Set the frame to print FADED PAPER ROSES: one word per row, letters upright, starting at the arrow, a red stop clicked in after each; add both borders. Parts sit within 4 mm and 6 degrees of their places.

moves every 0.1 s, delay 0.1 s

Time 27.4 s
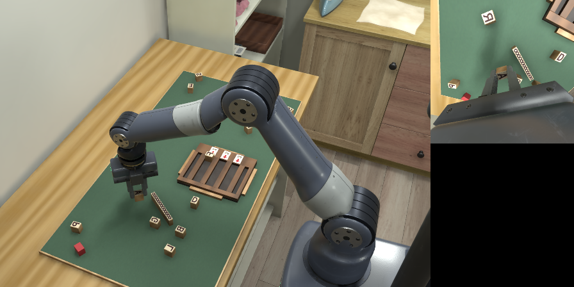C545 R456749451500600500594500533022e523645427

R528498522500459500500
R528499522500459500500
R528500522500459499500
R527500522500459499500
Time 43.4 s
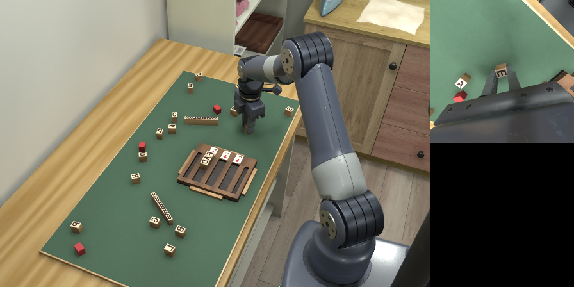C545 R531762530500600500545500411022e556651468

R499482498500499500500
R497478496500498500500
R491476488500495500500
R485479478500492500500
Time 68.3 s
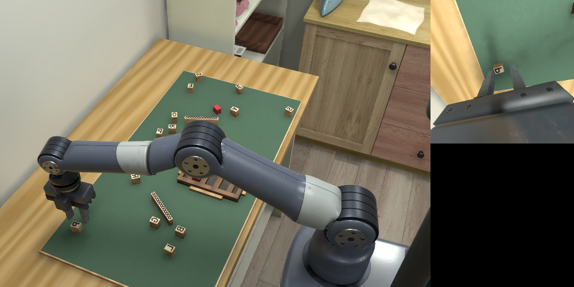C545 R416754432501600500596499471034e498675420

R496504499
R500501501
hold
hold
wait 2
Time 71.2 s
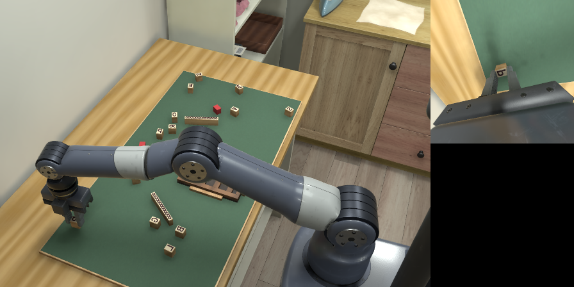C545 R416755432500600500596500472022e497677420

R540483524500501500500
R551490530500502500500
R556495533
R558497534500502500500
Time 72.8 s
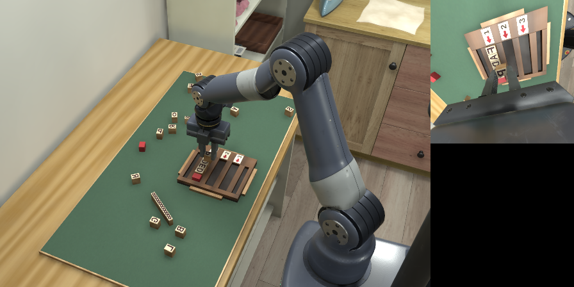C545 R503749487500600500593500463022e548635441

R513510507
R505510503
R501508500
R500505500
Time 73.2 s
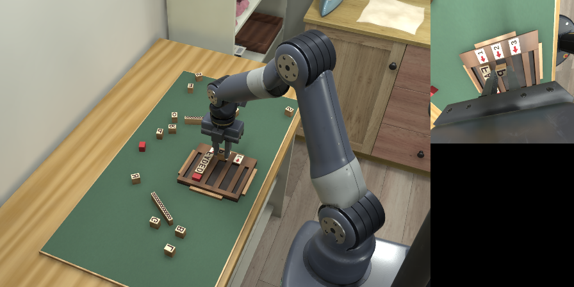C545 R510753491500600500593500462022e549636444

hold
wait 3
R500500499
R499500499
hold
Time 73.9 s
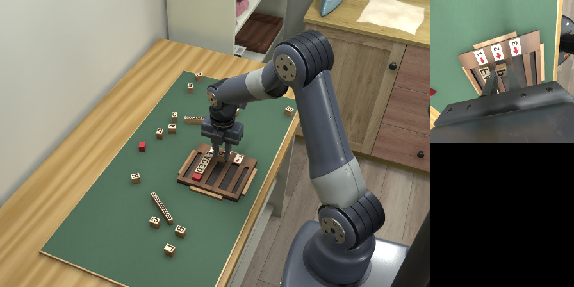C545 R510754491500600500593500462022e549636445

R500500499
hold
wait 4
R502503502500501500500
R503506504
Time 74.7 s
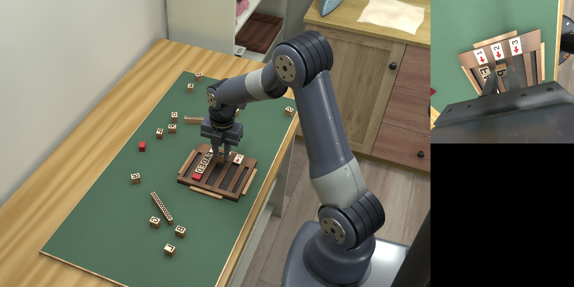C545 R510755491500600500593500462022e549636445

R503508503
R501508501
R501508501
R501508501
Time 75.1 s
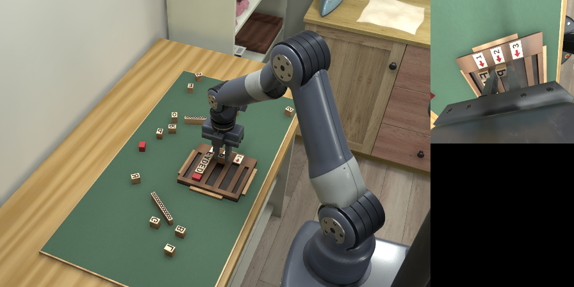C545 R511758492500600500592500461022e548638447

R501505500
hold
hold
R501502500500500500510
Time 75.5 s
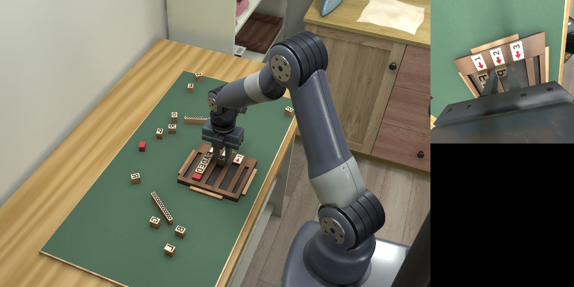C545 R511760492500600500592500461022e547639448

R501502500500500500507
hold
hold
R500495500
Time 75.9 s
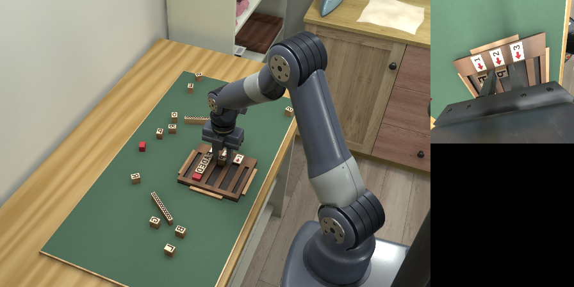C545 R511760492500600500592500461029e547639448

R500489500
R500484500
R501481499
R501482499
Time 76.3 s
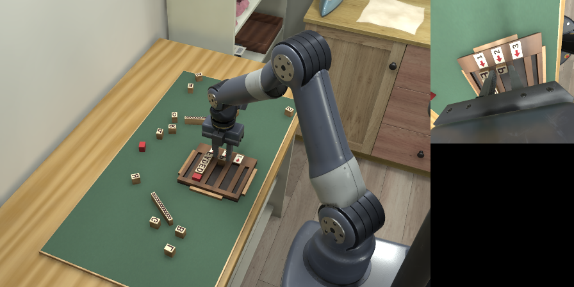C545 R511755492500600500592500461029e548637446

R501487500
R500492500
hold
hold
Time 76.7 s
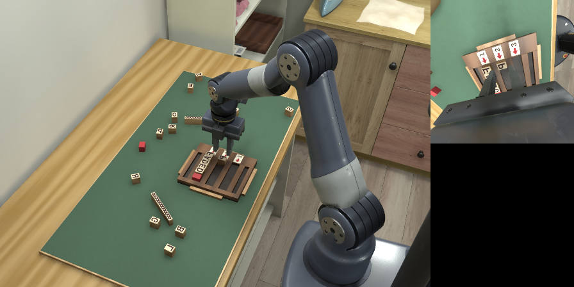C545 R511750492500600500592500461029e550635444

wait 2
B500499500
B500494500
B499484500
B498472500
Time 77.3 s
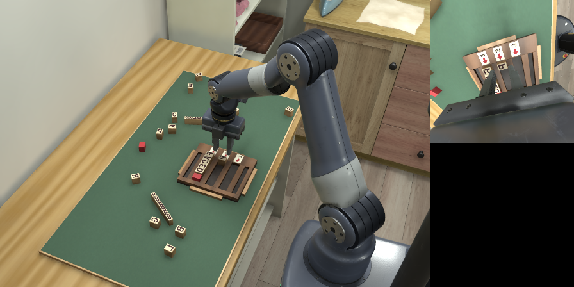C545 R511750493500600500592500461029e551635444

B497460499
B497451499
B497444499
B497440499
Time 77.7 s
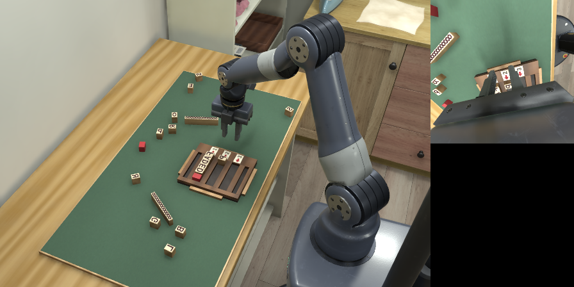C545 R519750511500600500592500461029e557635459

B496437499
B496436499
B496436499
B497439499
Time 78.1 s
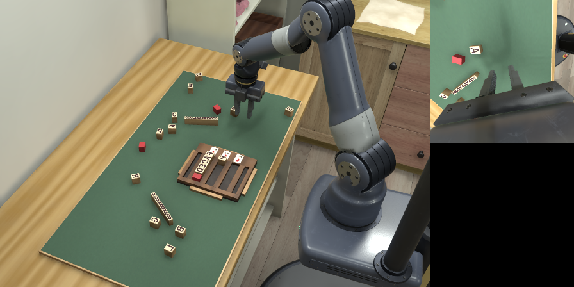C545 R529751537500600500592500461029e567635485

B497445499
B497453500
B498463500
B498473500
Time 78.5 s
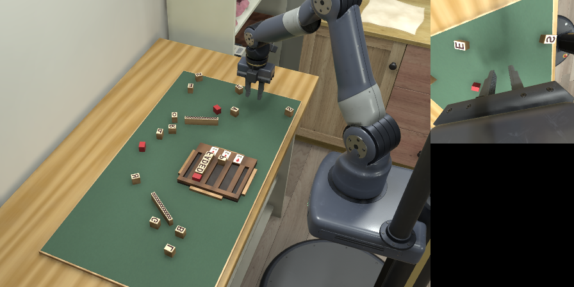C545 R538751558500600500592500461029e577635507

B499485499
hold
hold
R494500495500503500505 B500500500
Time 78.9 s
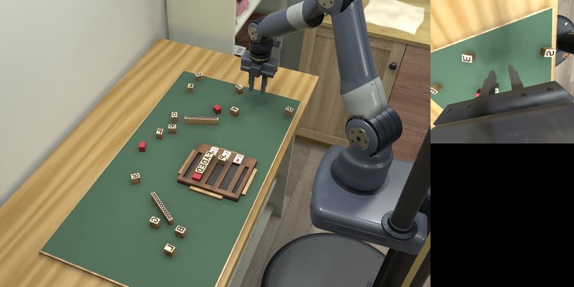C545 R540751563500600500592500461029e580635515

R486501491500506500500
R474503484500510500500
R465506478500514500500
R466508479500513500500
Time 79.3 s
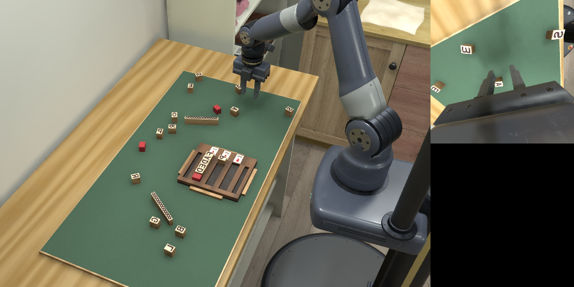C545 R532752558500600500587500450034e576636513

R475508485500510501500
R487507492
R496505497500502500500
hold
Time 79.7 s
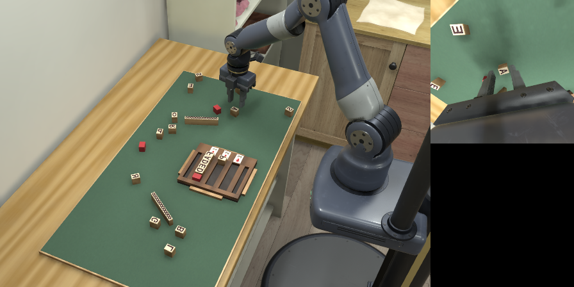C545 R523755553500600500580500440034e570638512

hold
hold
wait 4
R501505498500499501500
R500511496500498501500
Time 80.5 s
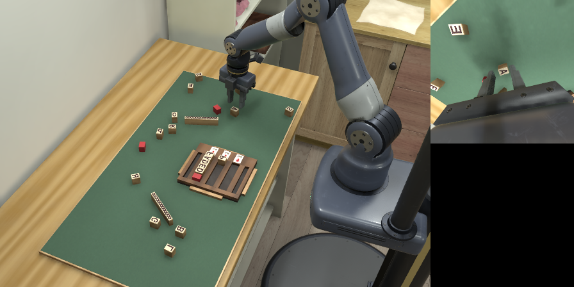C545 R523756553500600500580500440034e569639512

R500514497500498500500
R500513499
R500508500
hold
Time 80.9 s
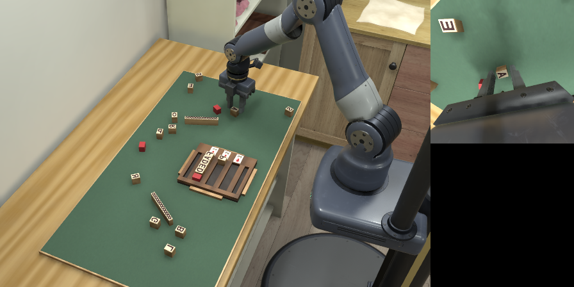C545 R523761552500600500581500441034e567641514

hold
R501499500500500500475
hold
hold
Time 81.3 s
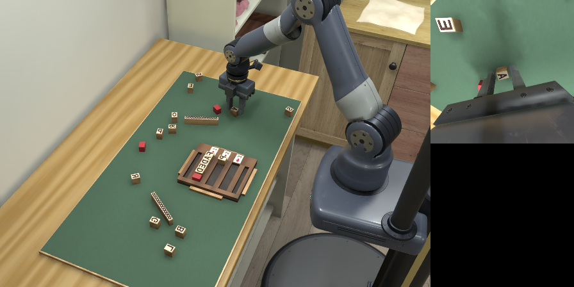C545 R523762552500600500581500441031e567641514

hold
hold
hold
R501495499
R501489499
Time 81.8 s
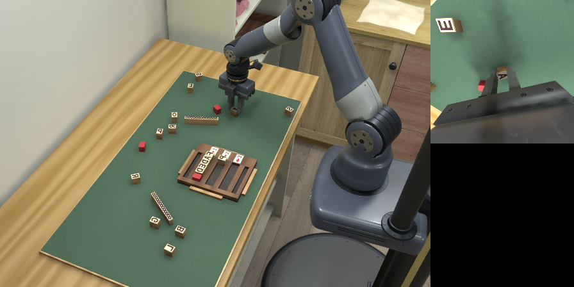C545 R523762552500600500581500441022e567641514

R500483499500499500500
R500478498500496500500
R499476492500489500500
R497478486500480500500
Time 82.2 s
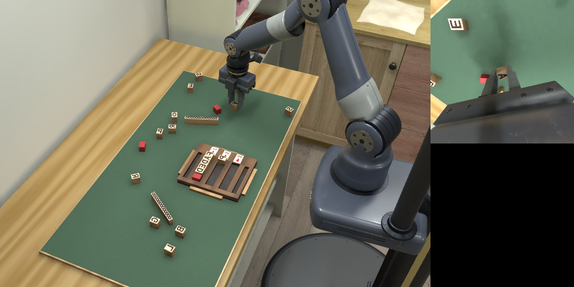C545 R523754551500600500584500445022e570638511

R495484479500469500500
R495490473500460500500
R494496471500457500500
R494499470500455500500
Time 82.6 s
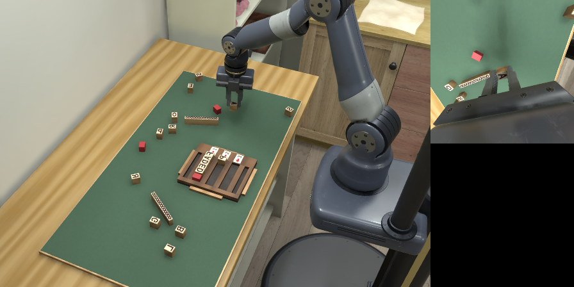C545 R520748541500600500600500492022e572634505

R494500470500454500500
R494499470500455500500
R494499470499455500500
R494500470499455500500
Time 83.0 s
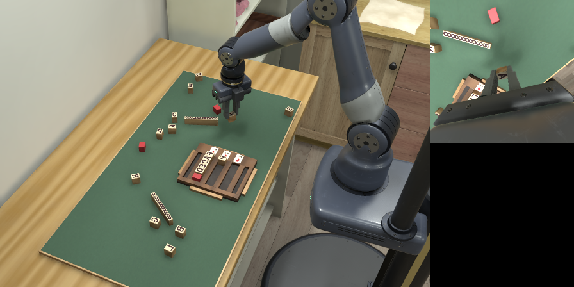C545 R518748528500600500582500557022e572632498

R493500471500455500500
R493499470500455500500
R494499470500455500500
R494500470500455500500
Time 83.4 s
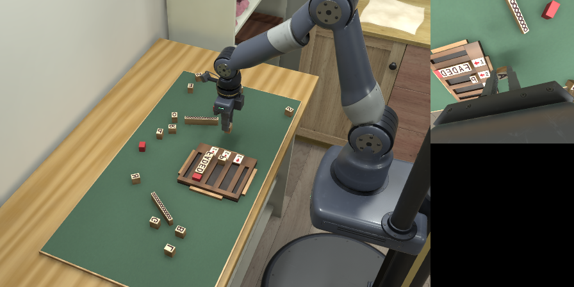C545 R515748515500600500528500596022e572631493

R494500470500454500500
R494499470500454500500
R494499470500455500500
R493500471499456500500
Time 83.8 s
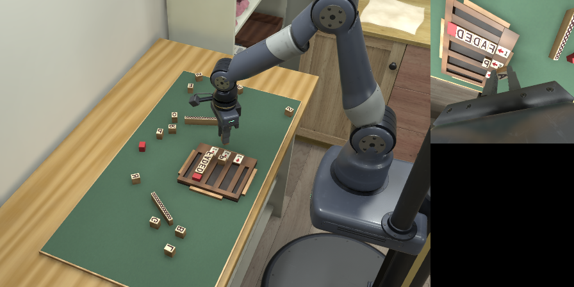C545 R512748501500600500460500592022e571630487

R494501472499457500500
R495503474500460500500
R496507480500469500500
R497509487500480500500
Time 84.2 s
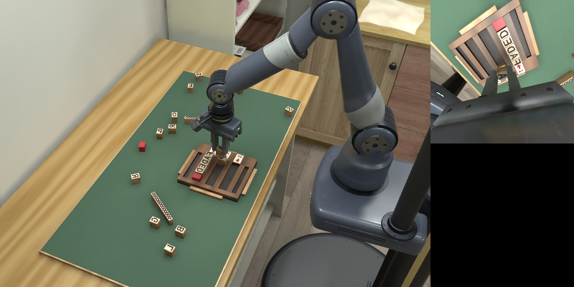C545 R509749489500600500414500551022e570631482

R499510494499490500500
R501510498499496500500
R501508500500499501500
R501505500
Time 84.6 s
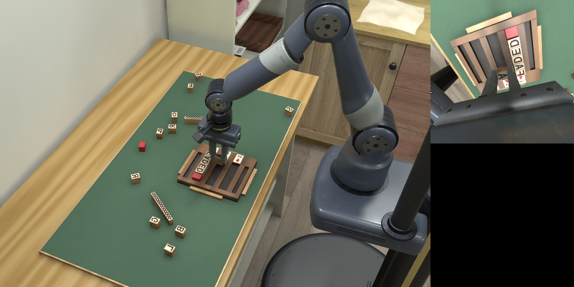C545 R509753487500600499408500539022e566632482

hold
hold
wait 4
R501504501
R502508502
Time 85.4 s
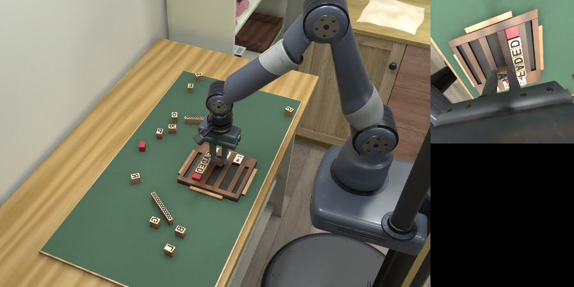C545 R509754487500600500408500539022e565633481

R502509502
R502508501500500500500
R502508501
R501509502
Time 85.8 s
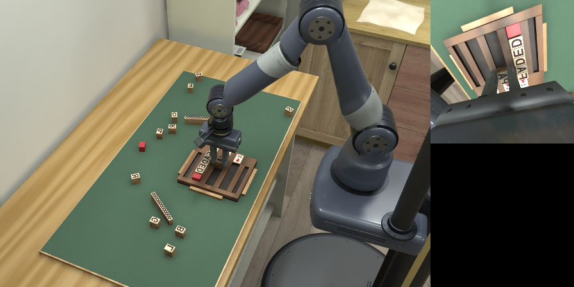C545 R509758487500600500408500539022e563634482

hold
hold
R501502501500500500510
R501502501500500500507
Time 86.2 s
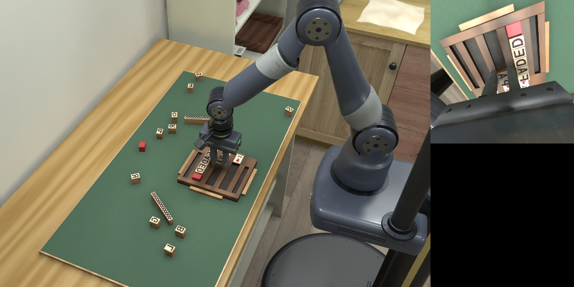C545 R509760487500600500408500539022e562635482

hold
R500499500
R500498500
R500492500
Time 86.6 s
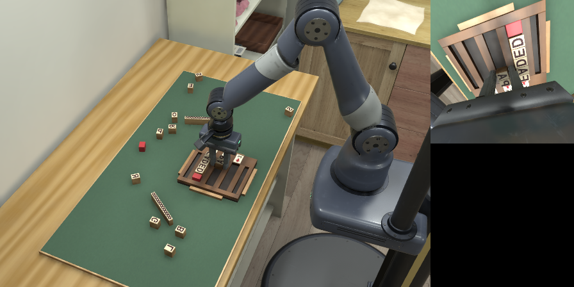C545 R509760488500600500408500539029e561635482

R500486501
R496480504500504500500
R489478510500510500505
R477484519500519500500
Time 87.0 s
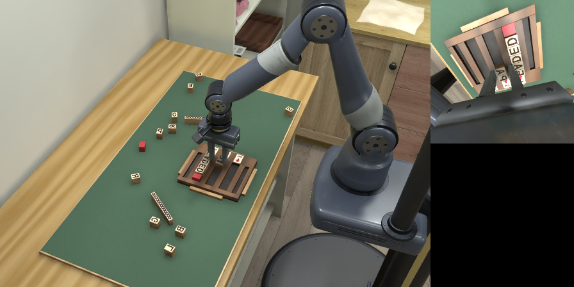C545 R508754489500600500410500543029e564633482

R466492528500528500500
R457497535500534500500
R452499538500538500500
R451501539500540500500
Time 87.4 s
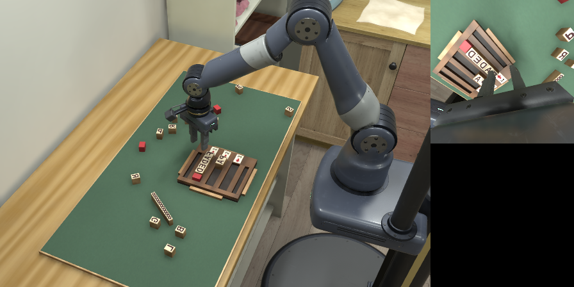C545 R492750501500600500436501577034e558638487

R451502540500540501500
R453503538501538501500
R457506535501535501500
R467508526500527501500
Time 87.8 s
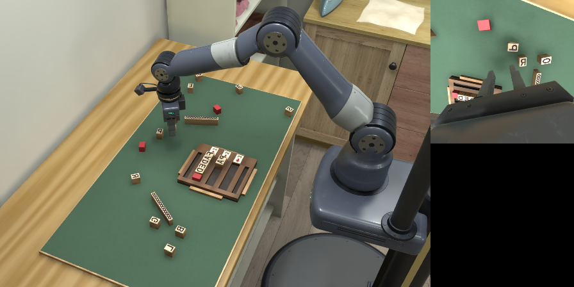C545 R470752517501600500490500599034e544652496

R478508518500518501500
R488506509501510501500
R496505503
hold
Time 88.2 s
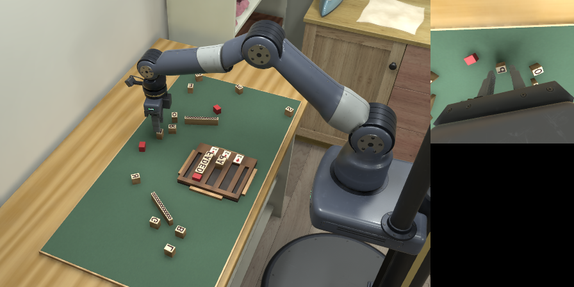C545 R461755524500600500514500599034e536664501

hold
hold
R501505498500502500500
R501511497499503500500
R501514498
